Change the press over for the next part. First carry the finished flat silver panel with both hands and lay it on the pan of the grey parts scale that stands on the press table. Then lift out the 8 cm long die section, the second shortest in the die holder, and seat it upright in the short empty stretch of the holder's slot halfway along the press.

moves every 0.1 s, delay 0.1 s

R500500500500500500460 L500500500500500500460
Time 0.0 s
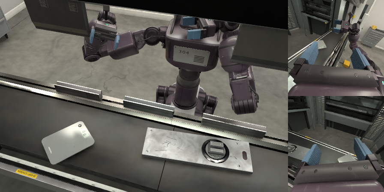C546 R460643464504507400406467494094e424712544 L546631472400507493493498600094e612696425

R501504499502501499460 L499503498500499499460
R502511498504502498460 L498507496499497498460
R504520496507504497460 L497512494499495497500
R505526495510505496460 L495517492499494496460
R504526495511505496460 L495517491498494496460
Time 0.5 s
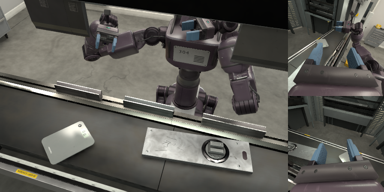C546 R461650463500515401404471496054e424712545 L544635470401510487487500599063e613697425

R503522496509505496460 L496515492498494497460
R503518496507504497460 L497512494499495497460
R502515497506503498470 L497510495499496497500
R502515497507503497500 L496511494499496497500
R503519496509504496500 L496514493499495497500
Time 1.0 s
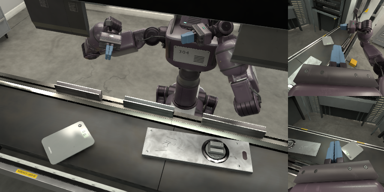C546 R462660460494529405403477500000e423710546 L542642466404515478478503597000e615698425

R504519496508504497500 L496513493499495497500
R503515497506504498500 L497510495499496498500
R503514499506504498500 L497509496499496498500
R504517499508504497500 L497512494499496497500
R505519498508504496500 L497513493499495496500
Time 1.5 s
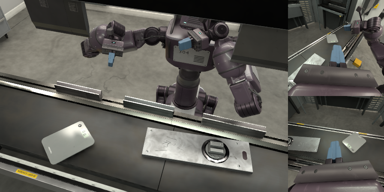C546 R464670459489542410402483504000e422707546 L540649463407519469470506595000e617700425

R506518499508504497500 L497513493499495497500
R506517501507503497500 L496511495499496498500
R506515501506503497500 L497510495499496497500
R507517502507503497500 L497511494499496497500
R509521503508504497500 L496513493498495497500
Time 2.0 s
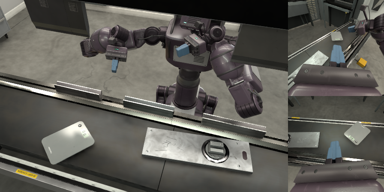C546 R467679459486555418401488509000e422705544 L538655460411524461463510592000e618701425

R509521504508504497500 L497513494499495497500
R507516504507503497500 L497510495499496497500
R508515505506503497500 L497511495499496497500
R510519507507504497500 L497513493499495497500
R513523509509505496500 L496515492499494497500
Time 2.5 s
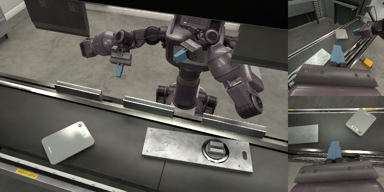C546 R472689461484566427401493515000e422704542 L536662457416527453456515588000e618702425

R515526510511505496500e499491496 L496516491498494496500
R513523510510504496500e499486499 L496515493498494496500
R510516509507504497500e499493498 L498511495499496497500
R506510505504502498500 L498506498500498499500
R502504501 L499502498
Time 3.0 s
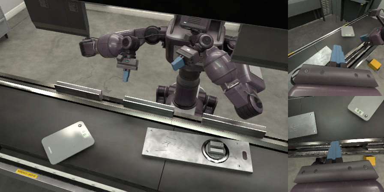C546 R479700466483578439403496522000e422701539 L534669453423531445448520583000e618703425

hold
hold
R500500500
L500501500500500499500
L499502499
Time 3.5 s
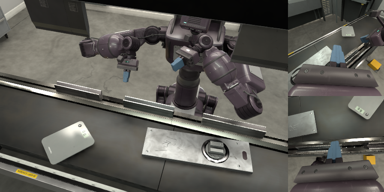C546 R479701466484578440403497522000e422702539 L534669453423531445448519583000e618703425

L499504498499501498500
L498508497499501496500e509495498
L497512495499502494500e513490497
L497514494499503493500e516489497
L498518491500503492500e519489498
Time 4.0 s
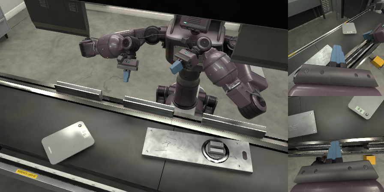C546 R479701466484578440402497522000e422702539 L533673451424535446452525584000e621701424

L500521489500503491500e522487499
L502525487500503490500e525485499
L504528484501502489500e527483500
L507531480503502488500e529482501
L511532478505501489500e533481503
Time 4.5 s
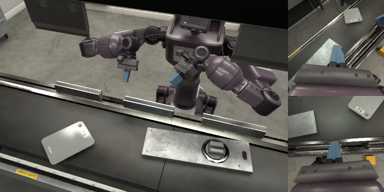C546 R479701466484578440402497522000e422702539 L533686444429549449461532586000e634694423

L517533475506500489500e535480505
L522534472507499490500e537479508
L527535470509498491500e538479510
L532533469510496492500e539478513
L537531468511495494500e539478516
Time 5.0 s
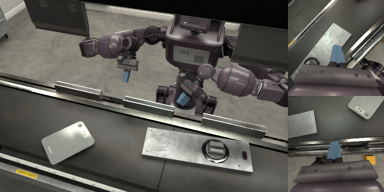C546 R479701466484578440402497522000e422702539 L544705429441568456465528590000e653683426

L542528468511493496500e539480518
L546527468512491498500e539480521
L549524469512490499500e538482523
L552519470511488502500e536484525
L554518472510487504500e535486527
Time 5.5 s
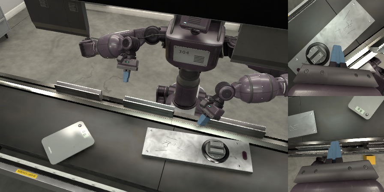C546 R479701466484578440402497522000e422702539 L568719411451579464453511587000e674672436

L555515473509486505500e534486529
L555512477508486506500e531489529
L555511479507485507500e530490530
L554509481506485508500e527491530
L552506483504486508500e525493529
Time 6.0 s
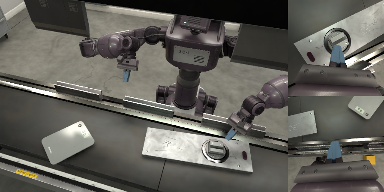C546 R479701466484578440402497522000e422702539 L597727397451579463431491572000e692666452

L550506487503486508500e521496528
L547505489502487508500e518497526
L542504491501488507500e516498524
L538503493501489506500e513498521
L532503495501490505500
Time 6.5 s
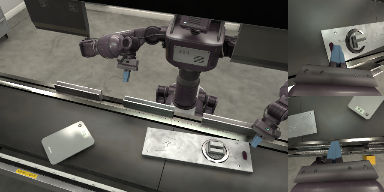C546 R479701466484578440402497522000e422702539 L623729391450573455418477553000e704663466

L526502496500492504500
L520502498500494503500
L513501498499496502500
L507501499500498501500
hold
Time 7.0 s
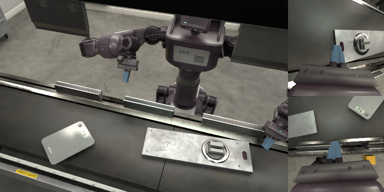C546 R479701466484578440402497522000e422702539 L634730389451570449414471543000e708663473

hold
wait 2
R501501499
R502502496
R503503493500500499500e501498495
R505503491500500498500e501496494 L500500500
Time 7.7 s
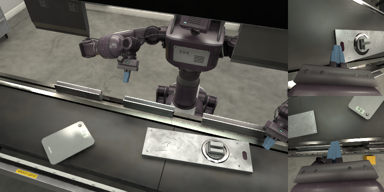C546 R479701465484578440402497522000e423702538 L634730389451570449414471543000e708663474

R507504489500500498500e501496491
R509506486500499497500e503497488
R510508484501499497500e503497487
R511509483500499497500e504495486
R513509481500499497500e503494484
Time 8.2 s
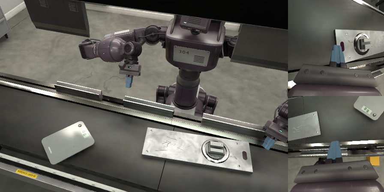C546 R483704458488579440402501521000e424700533 L634730389451571449414471543000e708663474

R514511480e504493482
R514513479500500498500e505491481
R514513479500500498500e505490482
R514514479501499498500e506489481
R514515479e507488482
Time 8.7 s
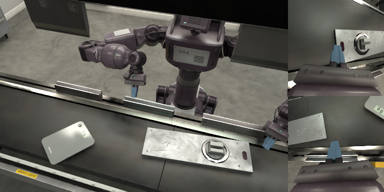C546 R490711447491580440402505521000e426696523 L634730389451571449414471543000e708663474

R513517480e507488482
R511516481e507486483
R509516482e507485484
R507516482500500501500e508484484
R506515484500500502500e508484485
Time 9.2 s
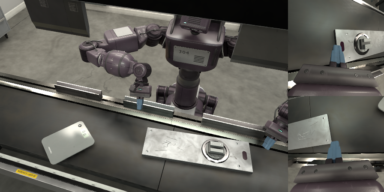C546 R497719436492580441402505520000e430689513 L634730389451571449414471543000e708663474

R504514486500501502500e508484486
R501514487500501503500e508485488
R499513488499500503500e507486490
R499511490499500502500e506486492
R498510491499501502500e506488492
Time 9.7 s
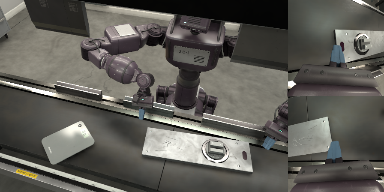C546 R498727428488580441402501521000e434681506 L634730389451570449414471543000e708663474

R497507492499501503500e506489493
R496506494e505490495
R496505495500500501500e503492497
R497504496500500501500e503495497
Re502497498
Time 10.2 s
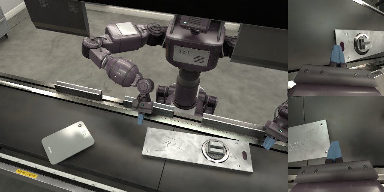C546 R496731424484578440403498522000e436675502 L634730389451570449414471543000e708663474

hold
hold
hold
L500500500
R500499500 L500499500
R500498500e498502499 L500498500499500500500e501502502
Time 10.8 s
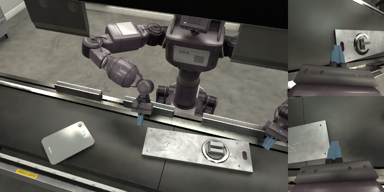C546 R496732423484578440403497522000e437674502 L634730389451571449414471543000e708663474

Re496505497 L500498500e503507504
Re495508496 Le504513505
R500498499e494510495 Le505516506
R500496500499500501500e493512494 L500498501e505519507
Re492514493 Le504521507
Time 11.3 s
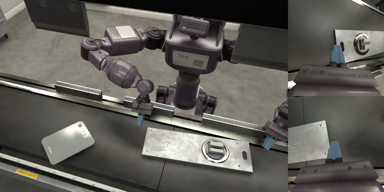C546 R496732423484578440403497522000e435678500 L634730389451570449414471543000e710668475

Re492515492 Le503523506
R500500499e492516492 L500500499e503524506
Re493516492 Le502523505
Re493515492 L500499500e501521504
R500501500e494514492 L499501500e500518503
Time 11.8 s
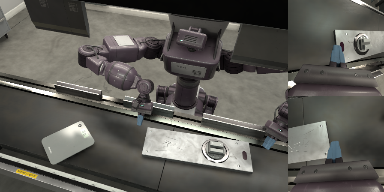C546 R496731423483578439403496522000e430686496 L634730389451570448414471543000e711680479

Re496512493 L499502499e500515502
R500501499e497508495 Le500511501
R500501500501500500500e499504497 L500500500
hold
hold
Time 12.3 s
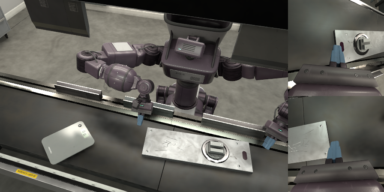C546 R496732423483578440403496522000e428691493 L634730389451570448414472543000e711688480

R500501500 L500501500501500500500
hold
hold
R501508497 L498509497
R502515494 L496516495
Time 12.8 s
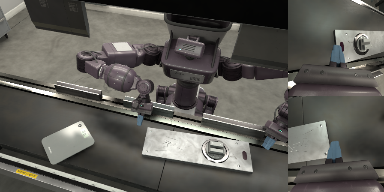C546 R496732423483578440403496522000e428691493 L634730389451570449414471543000e711687480

R502521490 L493523492500499500500
R502523489 L492525491
R502523490499501499500 L492526493
R503523491 L493526494
R503522493e504509491 L494523495
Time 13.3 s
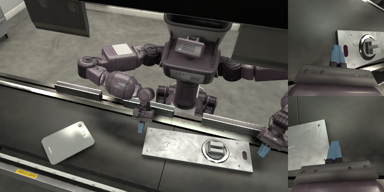C546 R497742418483578440403497523000e430698489 L631742385451570448414471542000e709687472

R504519495 L494519497
R506511497 L493512500
R508505498 L492505502
R506502499 L495501501
L498501500
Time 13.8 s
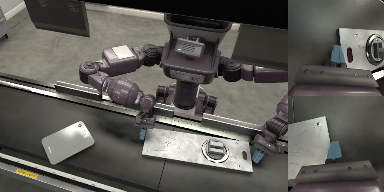C546 R500750416484578440403497523000e432702484 L627750384451570448414471542000e707688466

hold
hold
R501502500 L500499499
R504502500 L497499500
R507502499 L495499501
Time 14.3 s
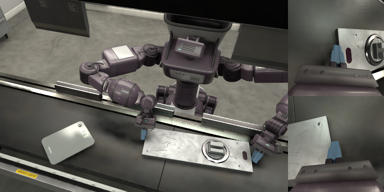C546 R500750415483578440403497523000e432702484 L626750384451570448414471542000e707688465

R509501498 L493502502501500501500
R511501498 L490502503
R512501497500499499500 L488502503
R513500497 L487502503
R513498497 L487499503
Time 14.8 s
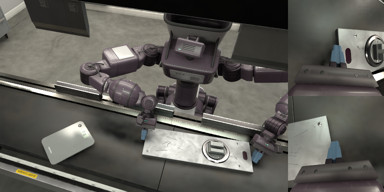C546 R500750415482578440403495523000e433702482 L626750384453571447413472540000e707688465

R513494497 L486496503
R513488497 L486490503
R512482498 L485484504
R512480499 L484481505
R512483499 L485484505
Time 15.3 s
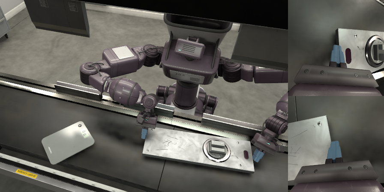C546 R501746415481579441403494523000e433701482 L627746384455572447412473539000e707688466

R513490497 L485491503
R512495498
hold
L484497505
L484496505
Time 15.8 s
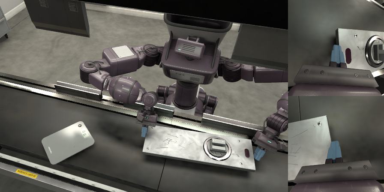C546 R501743415481578441403494523000e433699482 L627743383455572447412473539000e707687467

hold
R511497499
R506496499 L478496505
R499494500 L471494504
R490492501 L461492504500504504500
